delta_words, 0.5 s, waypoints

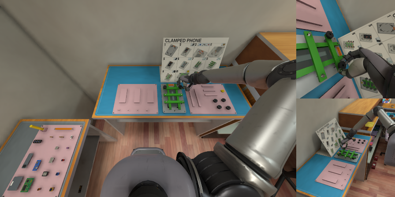R 223 544 425, 0 100 -1, -46 1 89, 18, tips 10 24 104, 20 54 105, 5 54 105, -8 34 48. Base. Head 0 59. Camera 602, 0 86 52, 100 0 0

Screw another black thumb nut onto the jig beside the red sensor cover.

R right 1 up 1 near 1 cw 52 tipright 1 close 14t503509498i500497499m500497499r500501499 B500500500
